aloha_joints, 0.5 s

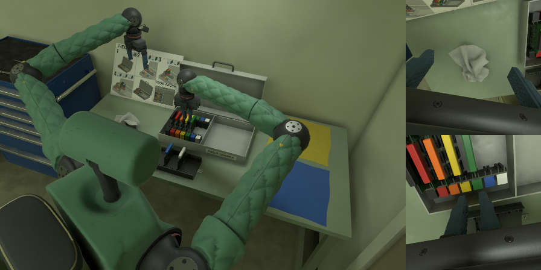R joints 101 -1 -90 93 -80 89 -110, 615 314 998, 0 0 -100, 41 -91 0, 18. L joints 158 80 -136 102 104 -108 20, 605 650 1161, 0 0 -100, 0 -100 0, 110. Torso joints 564. Base. Camera -92 -423 1835, 55 49 -68, 69 -72 3
[2.753, 1.398, -2.379, 1.788, 1.809, -1.885, 0.351, 1.00, 1.756, -0.020, -1.573, 1.617, -1.398, 1.548, -1.926, 0.16, 0.564, 0.000, 0.000, 0.000]

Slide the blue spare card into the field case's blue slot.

[2.752, 1.399, -2.380, 1.788, 1.808, -1.884, 0.350, 1.00, 1.774, 0.015, -1.563, 1.816, -1.380, 1.526, -1.763, 0.16, 0.565, 0.000, 0.000, 0.000]
